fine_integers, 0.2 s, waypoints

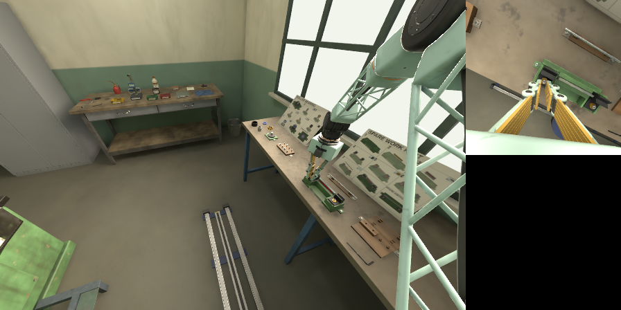R 817 165 77, 0 0 -100, -37 -93 0, 13. Base. Camera 55 252 728, 68 38 -63, 49 -87 0
81652,16496,7732,-30822,5974,-16,1261,0,0,0

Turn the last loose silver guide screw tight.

81538,16087,7732,-31384,805,-10,1262,10,-3,-1
